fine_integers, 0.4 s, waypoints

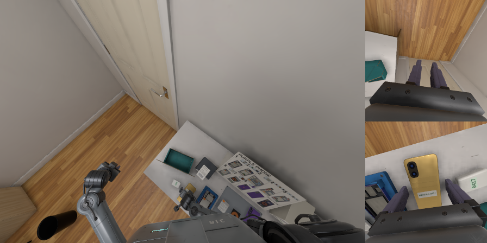R 38 -15 839, 0 0 -100, 75 66 0, 94. L 275 383 1106, 27 16 -95, 60 74 30, 26. Base. Head -7 69. Camera 216 -7 1864, 36 -4 -93, -12 -99 0
3751,-1506,83854,12856,28637,-26,9400,27462,38263,110622,9982,27396,3607,2570,0,0,0,-1217,11998

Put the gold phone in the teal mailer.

3774,-1544,83428,12866,28630,-21,9400,27458,38266,110619,9982,27397,3604,2570,-1,-2,0,-1218,11996
